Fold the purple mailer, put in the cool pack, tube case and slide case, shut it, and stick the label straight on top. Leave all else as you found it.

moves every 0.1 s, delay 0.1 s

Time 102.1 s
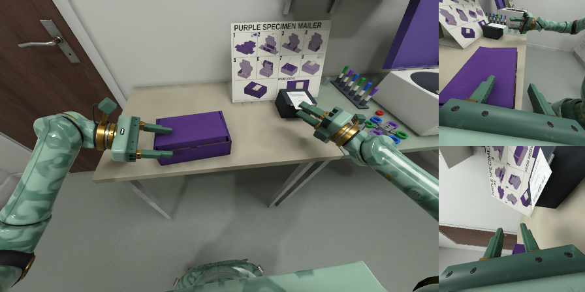C552 R566572353442498581526594520035e627573241 L465579318588543519518507402070e390588249 E493552

R519510499488510511500 L498505502487500500500
R519509499489511511500 L498506501491500500500
R519509498489511511500
R518509498489510510500 L500502500
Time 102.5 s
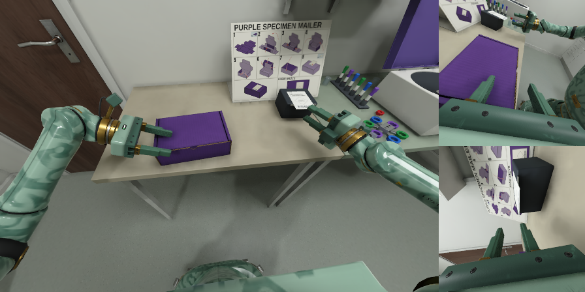C552 R574576352455505589511599501035e630566238 L464581318588546510518487402070e388584252 E493552

R511506499493506506500
hold
R500500500500501501500
hold
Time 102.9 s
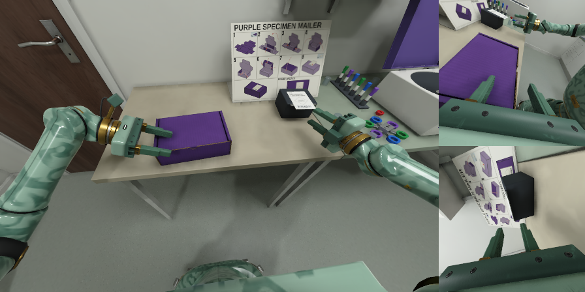C552 R579579352462510592501599490035e632561237 L464581319588546510518486403070e388584253 E493552

R500499500500500500500
hold
hold
R500503515 L496488503500500503460
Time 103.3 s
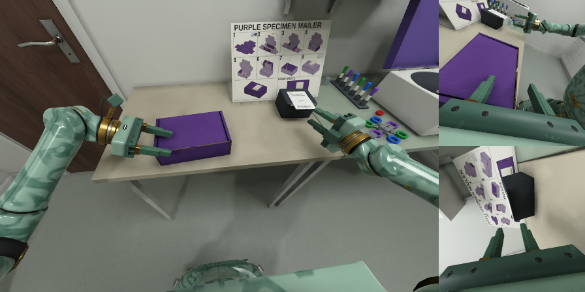C552 R579579352463510592500599490035e632561237 L464581319588546510518487402070e388584252 E493552

R500505530 L491478508501500506460
R500504529 L487482517503500511460
R500502519 L486493523504500515473
R500501514 L485497526504499518500
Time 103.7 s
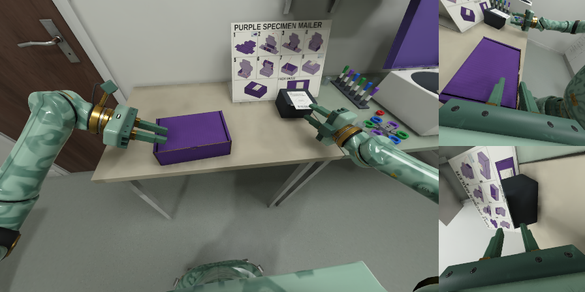C552 R579580361463509592500599490035e631563245 L460575322584554510519490402026e386578258 E493552

R500501512 L486498525504499517500
R499500508 L490499516503500511500
hold
L499499500
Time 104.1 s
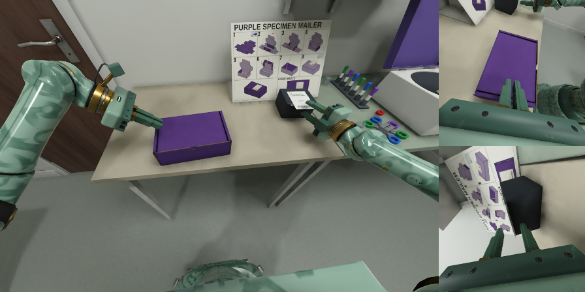C552 R579581366463510592500599490035e630564250 L455575332570570514520499402006e386569267 E493552

hold
R501500499500500500465 L501500500500499501500
L501500501500500503500
R500499498 L501500502499500506500
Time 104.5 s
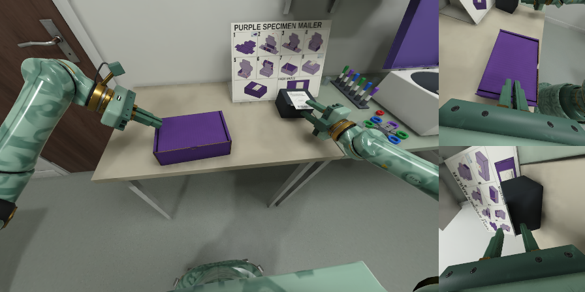C552 R579581366463510592500599490031e630564250 L455575332569571514521500402006e386569267 E493552

R500498493 L501500504498500507500
R500496486e505491490 L501501504498500508500
R498485479503500500500e507488485 L501500503499500508500
R492474477505499500500e506489484 L500500503499500508500
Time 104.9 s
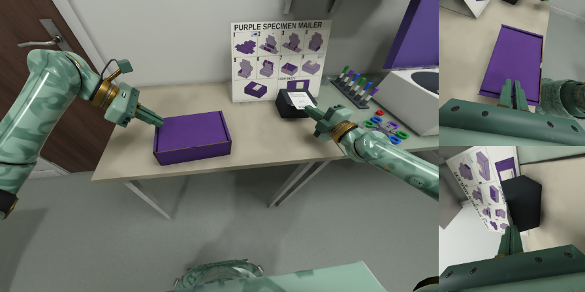C552 R579580363463510592500599490000e631563248 L455575334562578512520500402006e387565271 E493552

R473478479504495500500e504491494 L500501503498500508500
R456485483503492500500 L500500503498500508500
R448490485502492500500 L501500504498500508500
R445490485501491500500 L500500504499500508500
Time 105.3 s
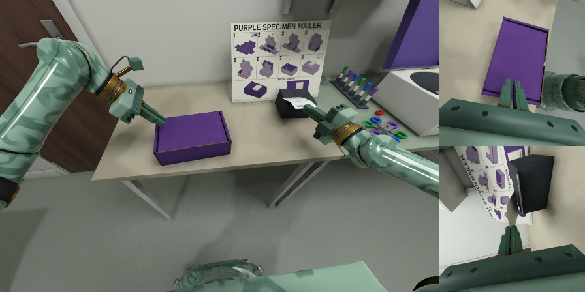C552 R569572355457504590500600495000e633558246 L455576336552585511520500402006e389561276 E493552

R445490484501491501500 L500500503499500508500
R446490483501491501500 L500500503498500508500
R446491483501491500500 L501500504498500507500
R445491484501491500500 L501500504499500507500
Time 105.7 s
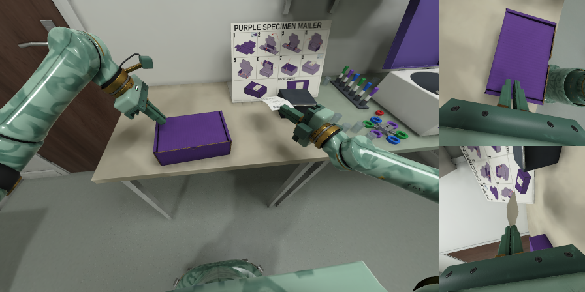C552 R546568348447503585500600497000e630560255 L455576337542591508520500402006e392556280 E493552

R446493484501493500500 L500500503499500508500
R446495484 L500500503499500508500
R447498484 L500500503498500508500
R447500485501501500500 L500500504498500508500
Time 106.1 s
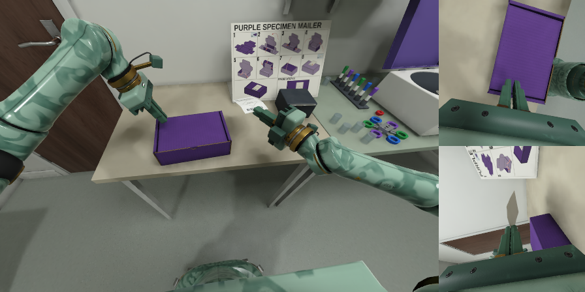C552 R523566342440502580501600498000e621569267 L455576339531595507520500402006e395551284 E493552

R448501485501503500500 L500499504498500508500
R448501485501504501500 L501499503499500508500
R449501485501504501500 L500499503499499508500
R449501485501504500500 L500499503499500508500
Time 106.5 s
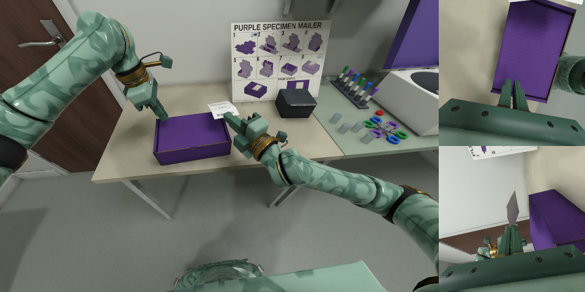C552 R501567336443501582500600499000e601586277 L455576341520598504520500402006e399546287 E493552

R449500485501503500500 L500499503498500508500
R452500486500503500500e440523496 L501500503498500507500
R470500491500502500500
R489500496 L500499500
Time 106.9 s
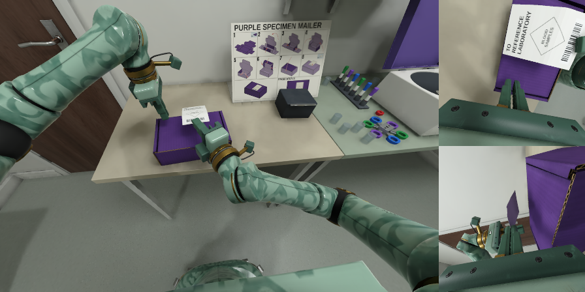C552 R479567330447500585500600500000e574597279 L455576343508600501520500402006e403542290 E493552

hold
hold
hold
hold
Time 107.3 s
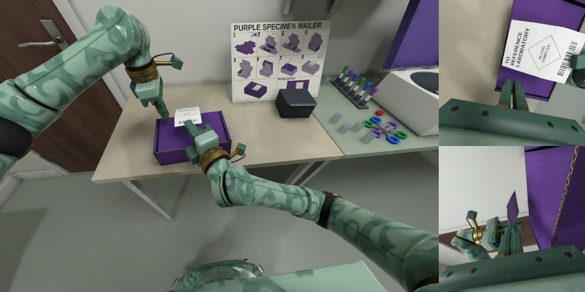C552 R476568329447500585500600500000e570599278 L455576343507600501520500402006e404542291 E493552

R502510496496500499500 L506500501e506503503
R504519493492500499500 L513501503e512504506
R504522493490500498500 L522503505
R503520494491500498500 L529505506
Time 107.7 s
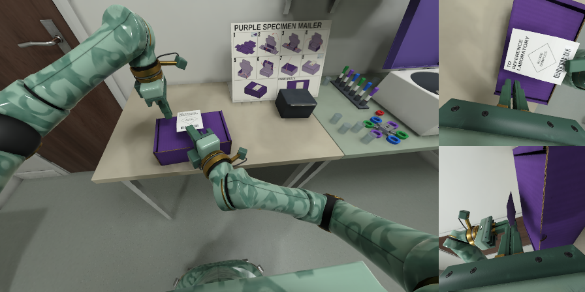C552 R477573327447507585501600493000e571599277 L459576344507600501520500402006e406542292 E493552

R502515496493500499500 L535509507
R501509498495500499500 L536514508
L524516505
L509516501
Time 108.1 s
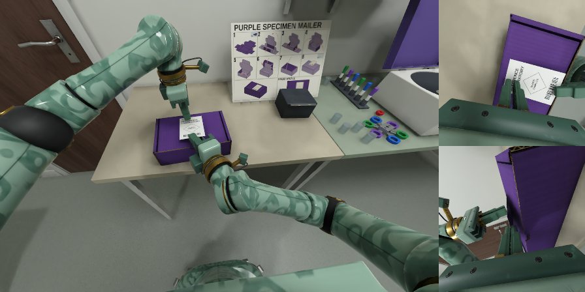C552 R478578326448516584503599483000e572600275 L473581347507600501520499402006e418544296 E493552

R499500499 L500510499
L499505499
hold
hold
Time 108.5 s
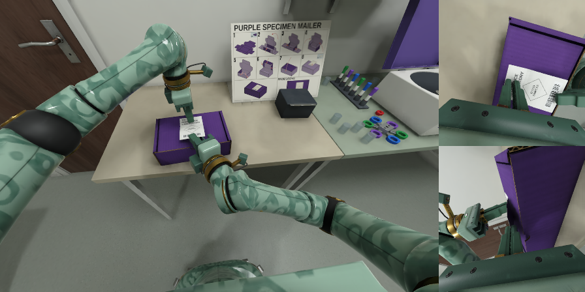C552 R478579326448516584504599483000e572600276 L473583347507600502520500402006e420546296 E493552

R500499499500499500511
hold
hold
hold
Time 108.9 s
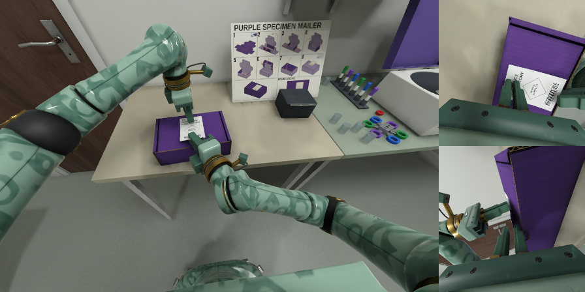C552 R478579326447516583504598483011e572600276 L473583347507600502520500402006e420546296 E493552

R501499497
R504497490501499501500
R506496484501498501500 L499501499
R506496481501498500500 L500493497
